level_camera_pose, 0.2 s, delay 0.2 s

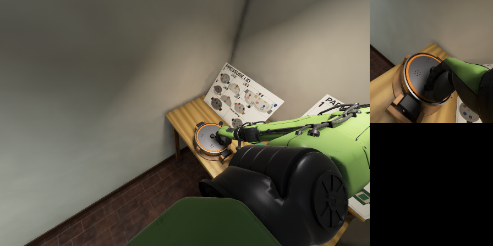R 202 701 374, 0 100 0, -68 0 73, 22, tips 15 26 124, 24 62 126, 6 62 125, -10 40 66. Base. Head -37 54. Camera 784, 0 81 58, 100 0 0
R551675343500600500432500573022t500500500i500500500m500500500r500500500 B500500500 E500500

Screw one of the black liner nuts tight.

R550676343501600498453502588005t501510498i499494498m500496498r500500495
